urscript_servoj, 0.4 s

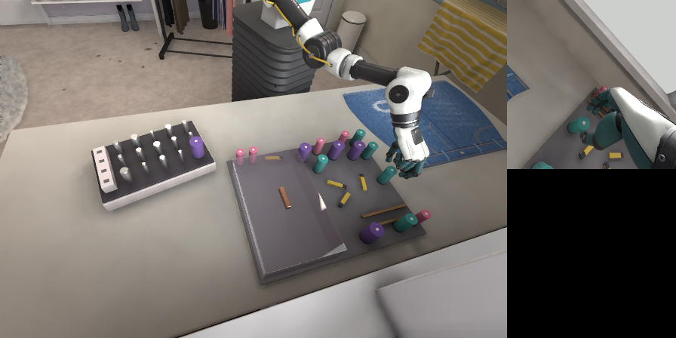R joints 70 -5 43 -8 -68 9, 765 -184 95, 0 0 -100, 100 -9 0, 40, tips 15 20 124, 24 74 125, 6 74 125, -10 40 66, -21 39 60. Torso joints 227. Base. Camera 817 -799 621, -43 39 -82, 59 81 8
servoj([1.2151, -0.0890, 0.7539, -0.1472, -1.1798, 0.1653])
rq_move(150)
set_thumb([0.015, 0.020, 0.124])
set_index([0.024, 0.074, 0.125])
set_middle([0.006, 0.074, 0.125])
set_ring([-0.010, 0.040, 0.066])
set_little([-0.021, 0.039, 0.060])
set_torso([0.227])
set_base([0.000, 0.000, 0.0000])

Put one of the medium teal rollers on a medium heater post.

servoj([1.2210, -0.0917, 0.7392, -0.1510, -1.1727, 0.1687])
rq_move(149)
set_thumb([0.015, 0.019, 0.124])
set_little([-0.021, 0.039, 0.059])
set_base([-0.001, -0.002, 0.0000])
